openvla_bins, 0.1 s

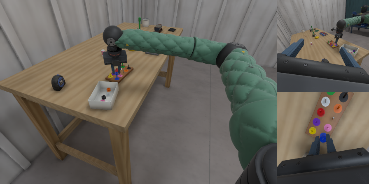R -120 -113 780, -6 60 79, 97 -14 18, 19. L -524 -188 473, 73 -36 58, 60 74 -30, 110. Camera 456, 0 -79 -62

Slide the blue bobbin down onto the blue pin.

128 128 129 128 128 128 0 128 128 128 128 128 128 255
